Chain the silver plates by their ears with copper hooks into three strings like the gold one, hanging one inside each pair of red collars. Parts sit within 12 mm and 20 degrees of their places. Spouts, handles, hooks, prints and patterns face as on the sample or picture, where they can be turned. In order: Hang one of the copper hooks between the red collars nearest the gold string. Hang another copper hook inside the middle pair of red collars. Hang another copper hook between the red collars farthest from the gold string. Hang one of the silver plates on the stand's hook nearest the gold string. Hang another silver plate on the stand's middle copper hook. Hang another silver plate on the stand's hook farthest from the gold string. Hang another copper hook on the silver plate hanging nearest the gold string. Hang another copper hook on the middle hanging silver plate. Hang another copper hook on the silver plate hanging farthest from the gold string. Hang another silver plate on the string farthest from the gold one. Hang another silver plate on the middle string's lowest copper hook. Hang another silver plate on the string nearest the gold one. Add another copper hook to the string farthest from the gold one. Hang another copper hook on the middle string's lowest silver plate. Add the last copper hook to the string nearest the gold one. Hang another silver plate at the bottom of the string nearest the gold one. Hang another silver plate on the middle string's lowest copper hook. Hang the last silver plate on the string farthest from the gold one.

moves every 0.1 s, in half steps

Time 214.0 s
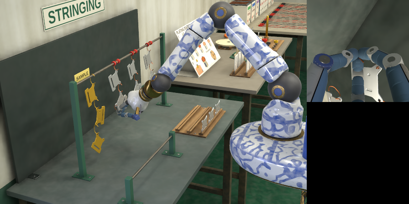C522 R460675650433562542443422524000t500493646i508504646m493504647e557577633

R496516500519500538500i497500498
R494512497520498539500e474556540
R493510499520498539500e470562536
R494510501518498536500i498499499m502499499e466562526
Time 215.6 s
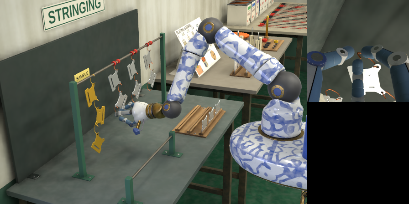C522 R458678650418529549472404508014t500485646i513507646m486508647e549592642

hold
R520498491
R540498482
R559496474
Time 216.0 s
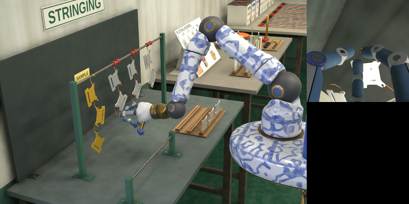C522 R463678648418529549472404508015t500485646i513507646m486508647e550591642

R562496472
R542496481
hold
hold
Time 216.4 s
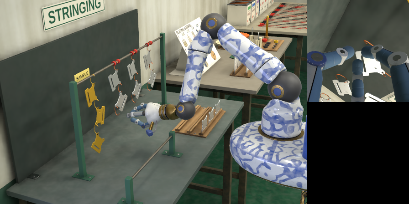C522 R470677644418528549472404508015t500485646i513507646m486508647e551588641

hold
hold
B500495500
B500487500
R501500502 B500477500
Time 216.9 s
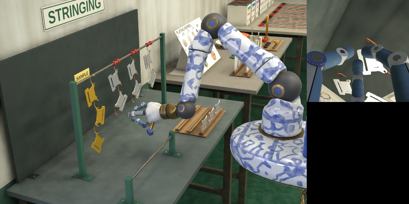C522 R472677647418528549472404508015t500485646i513507646m486508647e552588643

B499468500
B499460500
B499453500
B499447500
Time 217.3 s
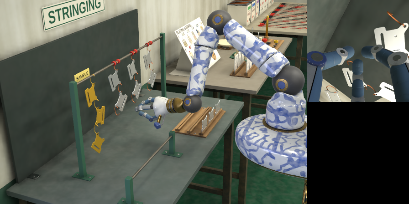C522 R479677663418528549472404508015t500485646i513507646m486508647e559588657

B499442500
B499439500
B499438501
B499438501
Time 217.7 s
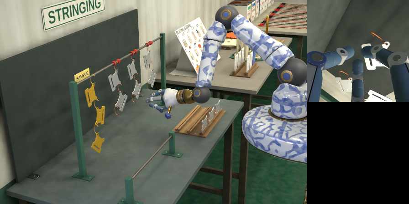C522 R490677685418528549472404508015t500485646i513507646m486508647e570588679

B499439500
B499442500
B499447500
B499453500
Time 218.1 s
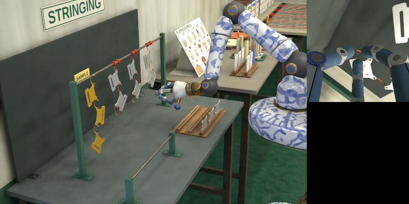C522 R500677707418528549472404508015t500485646i513507646m486508647e580588701

B499460500
B499468500
B499477500
B500487500
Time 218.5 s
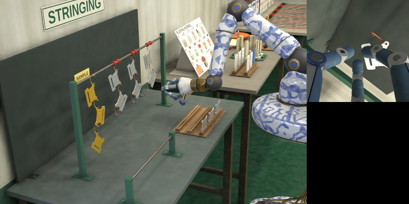C522 R506677718418528549472404508015t500485646i513507646m486508647e587588714

hold
hold
hold
hold
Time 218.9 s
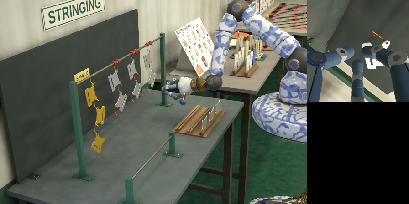C522 R506677718418528549472404508015t500485646i513507646m486508647e587588714

hold
hold
R519494489479518507500t500497500i503502500m498502499
R537488479458538515500
R547486473449548520500t500497500m498501500
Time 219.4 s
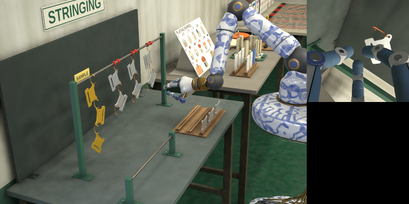C522 R510676716422532554479406525018t500483646i515509646m485509646e588587714

R546488472449550520500
R543492471453552522500e497506502
R541494467456554523500e487516498
R540498466460556523500e480522497
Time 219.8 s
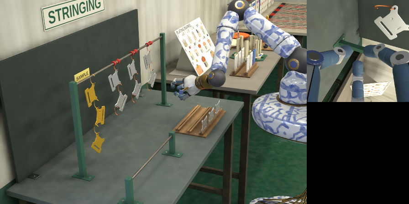C522 R519675710439542567508419559021t500481646i516509646m484509647e587588714

R540500461461558524500
R540504461464560525500
R537504460465560524500
R535506460468560525500e477508472
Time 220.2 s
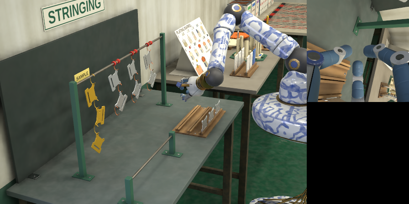C522 R528675702460553575547442566021t500481646i516509646m484509647e582592712

R534508458468560525500e479500468
R531508457470562524500e484492463
R531510457470562524500e487498473
R528512456473562525500
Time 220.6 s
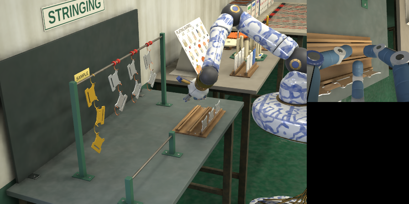C522 R535678693482565574581467548021t500481646i516509646m484509647e579592706

R526514457474562524500
R524514457474564524500
R524514457476564523500
R524514457480566521500e489520501
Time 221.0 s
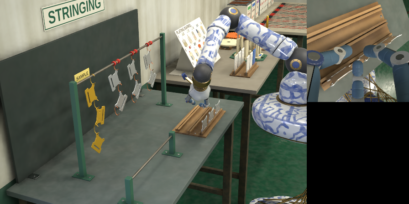C522 R541681684502576565599488511021t500481646i516509646m484509647e577594704

R522514458483566519500e488522502
R517518461487564517500e489520501
R515524466489556513500e490518499
R510536478493538508500e488524500
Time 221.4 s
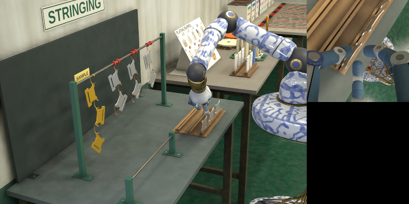C522 R546685675519584551594499467021t500481646i516509646m484509647e574598704

R505542488496522505500
R502530495
hold
hold
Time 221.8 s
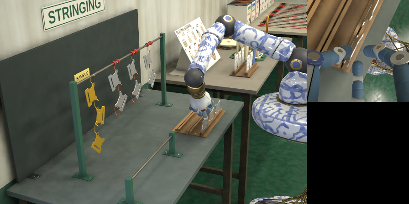C522 R546691673522585548591500458021t500481646i516509646m484509647e572602704

R501500502
R500504500
R496520498500502500500
R494536494
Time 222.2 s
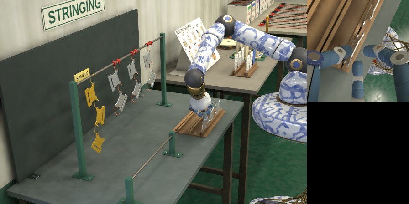C522 R546693673522585548591500458021t500481646i516509646m484509647e572603704

R495542496
R499536498t500502500i499499500m502499500
R500526500t500503499i497498499m505498498
R500518500t500501500i499499500m501499500
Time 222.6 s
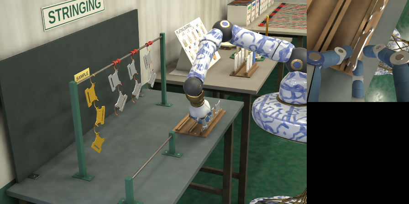C522 R546700672523585548590500457018t500483646i515509646m486508647e569608702

R501510502t500503499i496498499m505497498
Rt500507498i492495496m509495496
Rt500501500i499499500m502499500
Ri501500502m499501502
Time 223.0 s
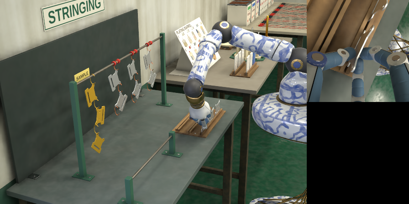C522 R546702672523585548590500457006t500487645i509505644m492505644e569608702

Rt500497502i501500503m500500503
Rt500498501i498499501m502499501
Ri496498500m504497500
Ri495498500m505497500
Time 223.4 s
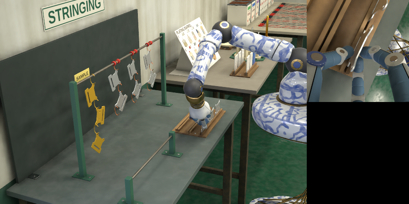C522 R546702672523585548590500457009t500484647i510505647m492505647e569608702

Ri496498500m504497500
Ri495497500m504498500
Rt500503499i496498498m505497497
Rt500509497i490494494m511493493
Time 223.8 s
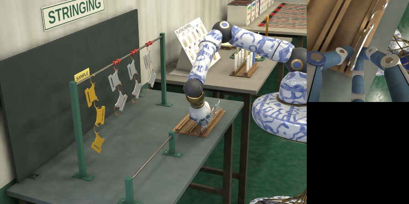C522 R546702672523585548590500457005t500484646i507504648m494504648e569608702

Rt500513494i484491489m517490488
Rt500499501i498499499m503499499
Rt500502499i492496496m508495495
Rt500507496i486493491m514492490
Rt500511494i482491488m518490487
R500498500
R499486498e503498505
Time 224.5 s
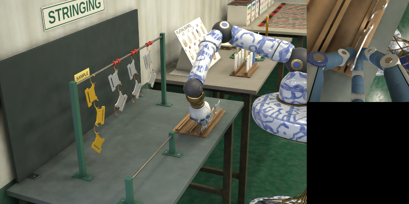C522 R546702672523585548590500457000t500488645i506502646m495502647e569608702

R499474498
R498456501
R500438500
R501420502
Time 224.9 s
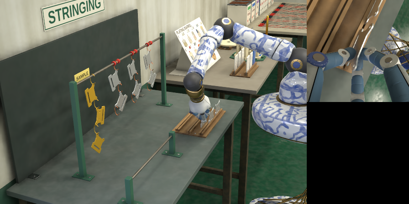C522 R545693672522585548590500457000t500488645i506502646m495502647e571603703

R501414502e525454507
R501442502
hold
R500498500
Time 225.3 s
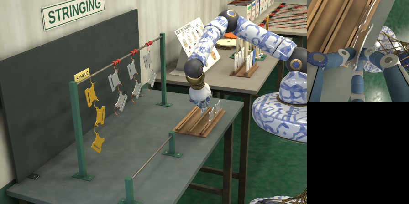C522 R546681672522585547590500457000t500488645i506502646m495502646e575597704

hold
R497498499499498503500
R479496491490482510500
R458492483480462521500
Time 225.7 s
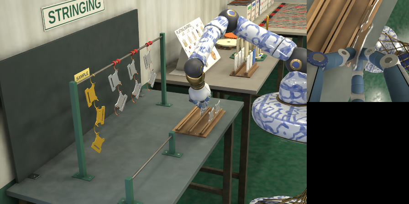C522 R544681672518587546592501462000t500488645i506502646m495502646e576596705

R445488476475450528500
R442488475476448530500e530488541
R442488475476450530500
R441490476477452532500
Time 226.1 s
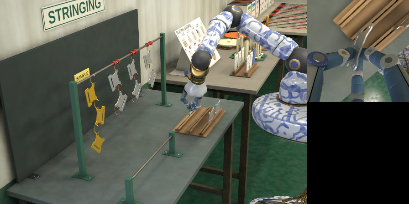C522 R531679667486594532598517494000t500488645i506502646m495502646e581594712

R440492475479452535500
R439494473480452537500
R440496472478452538500e525526552
R441496474479452540500e524536555
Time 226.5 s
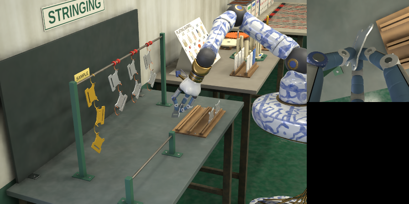C522 R518678661456589509588542522000t500488645i506502646m495502646e586596721

R441498474482454540500e520548555
R442500475483454542500
R445502476483454542500
R446500478483456542500
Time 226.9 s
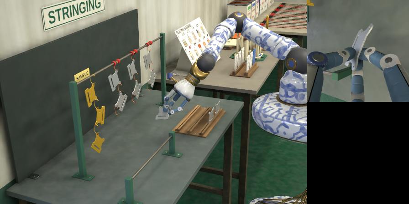C522 R505677655434573481562567540000t500488645i506502646m495502646e590606731

R446502478481456543500
R447504480482456545500
R449506483485456546500
R451506482485458546500
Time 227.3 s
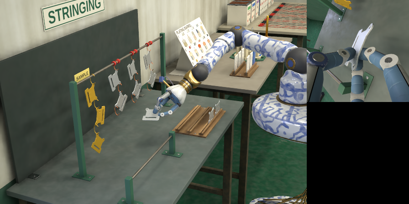C522 R494677650426548453525585546000t500488645i506502646m495502646e592625738

R453508483485458546500
R455508486485460546500
R455510489485462546500t500510495
R454510492487466542500
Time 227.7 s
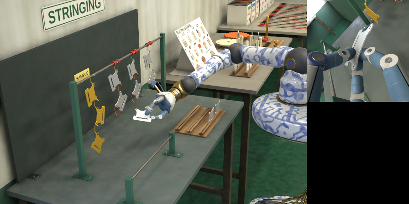C522 R484677647432519429485591539000t500488645i506502646m495502646e591645737

R451512498490474531500
R446510506495484519500
R449508511497494511500
R457508513
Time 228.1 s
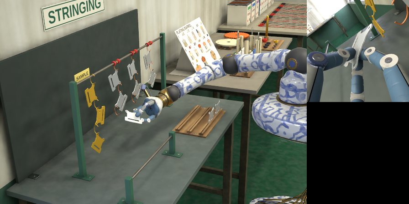C522 R474679647441506420465588532000t500488645i506502646m495502646e583653728

R475506509
R490502503
hold
hold
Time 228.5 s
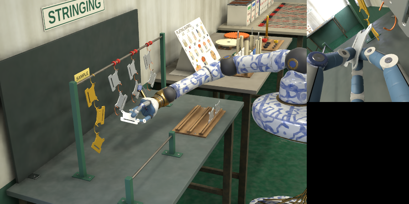C522 R471680649440505420465588532000t500488645i506502646m495502646e581654726

R489504504
R480508509
R482510508
R491506505
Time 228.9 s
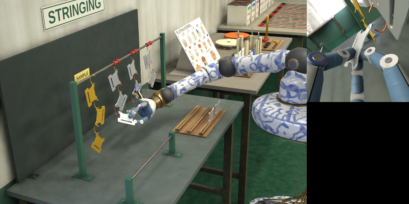C522 R467682650440505420465588532000t500488645i506502646m495502646e579654723

hold
hold
R501500502
hold
hold
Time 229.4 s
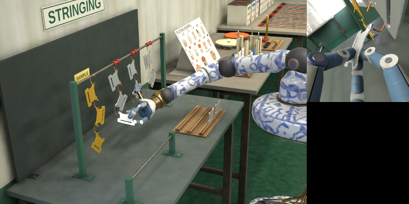C522 R467682650440505420465588532000t500488645i506502646m495502646e579655723

R498500501
R498502501
R499504503
R498506504
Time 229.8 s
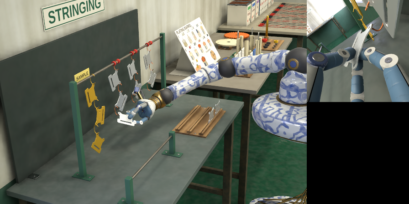C522 R467683651440505420465588532000t500488645i506502646m495502646e579655723

hold
R497504502
R497504502
R498506501
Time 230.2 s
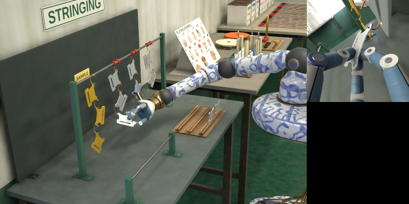C522 R466684651440505420465588532000t500488645i506502646m495502646e579655722

hold
R500500500
hold
hold
R497506502511502512500
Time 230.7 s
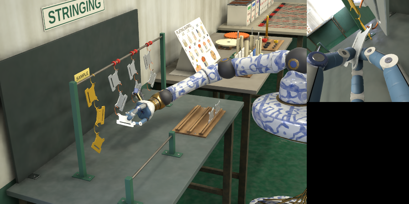C522 R466684651440505420465588532000t500488645i506502646m495502646e579656721

R491512505525506525500
R488518511534510531500
R488520516537512537500
R486520520540514537500
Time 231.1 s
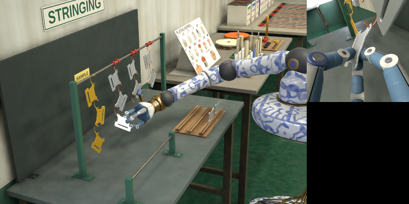C522 R464689654433509427450567555000t500488645i506502646m495502646e580658722

R485520522540514537500
R486516524541514539500
R488514523541512539500
R491510521537512537500
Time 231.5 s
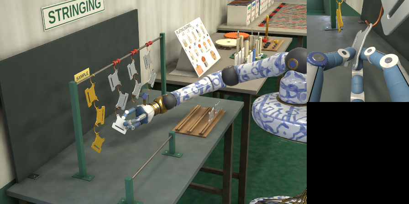C522 R461692659424510436442532575000t500488645i506502646m495502646e583665723

R493508516531510531500t500508496i487494492m513493492
R496504509520506519500t500503499i495498498m505498498
Rt500499500i501500500m499500500
Rt500499500i501501500m499500500
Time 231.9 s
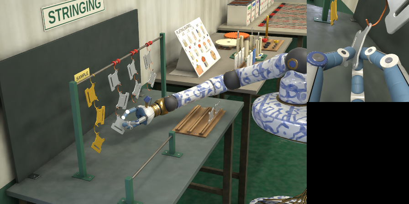C522 R460693661420509440442516580003t500487646i507503647m494503647e586670722

Rt500498499i501501499m499501499
Rt500498499i502501499m498501499
Rt500495500i505503500m495503500
Rt500494501i507505500m492505500
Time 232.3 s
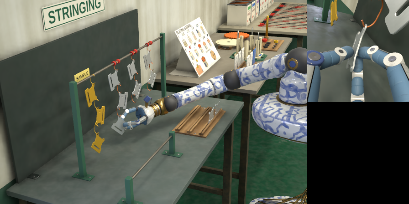C522 R460693661420509440442517580010t500483645i510505646m491505647e586670722

Rt500496501
Rt500499501m496503500
Rt500502501
Rt500503500
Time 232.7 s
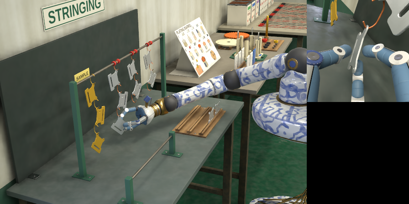C522 R460693661420509440442517580019t500481647i515508646m486508647e586670722

hold
Rt500501500
hold
hold
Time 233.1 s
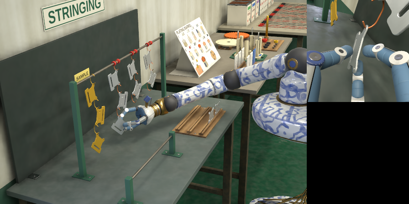C522 R460693661420509440442517580018t500483646i515508646m485508647e586670722

R515506514
R529512527
R546510532
R553504525500500500500
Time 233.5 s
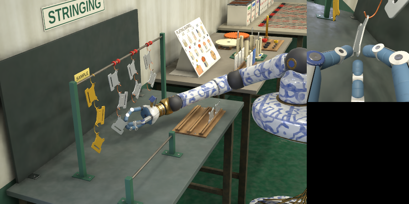C522 R467695666420509441442517580018t500483646i515508646m485508647e591671727

R563492515498504497500
R571482508499508489500t500499500i501501500m498501500
R571474508495514475500
R567472513493522463500m499501500
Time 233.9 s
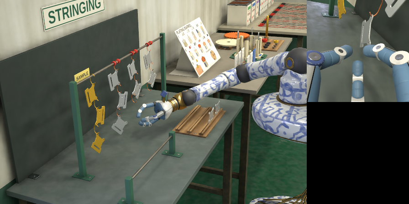C522 R480691668417517447452525584020t500482647i516509646m484509647e602667738

R563474517490532455500
R562476520493536451500
R562476520496540452500
R561476518497542454500
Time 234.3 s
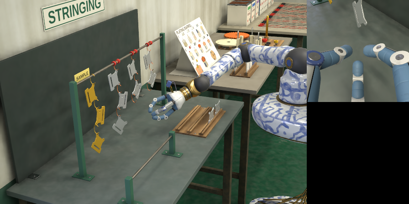C522 R493687673415542468486541590021t500482647i516509646m484509647e605644746

R562476516498544455500
R563476515499544457500
R563478515501546458500
R563480515503548461500
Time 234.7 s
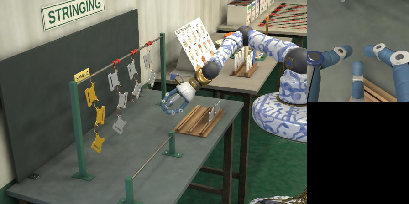C522 R507683676425565493527540588021t500482647i516509646m484509647e602624745

R562482513504552463500e463436463
R562482513504554466500
R562484513506554469500
R562486513507556471500
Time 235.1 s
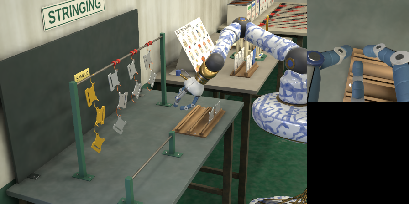C522 R521680680443580519564528571021t500482647i516509646m484509647e596612738

R561490511508558473500e456472456
R560492512506560474500
R559494515507560475500
R560498517507562480500
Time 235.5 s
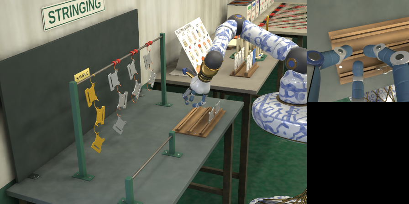C522 R535680684471587540591512539021t500482647i516509646m484509647e589607730

R558504518508564482500e476472461
R556508521507566484500e483456459
R555512524506568487500e491462468
R553514528504568491500
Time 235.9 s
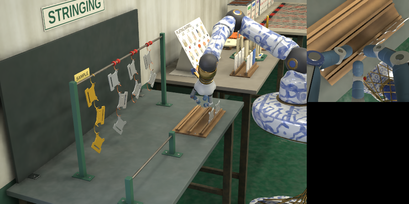C522 R548682689501586550600502494021t500482647i516509646m484509647e586601724

R546522529503564494500e498500497
R539530528504556495500e501488493
R527540519503540498500
R513544511502522499500
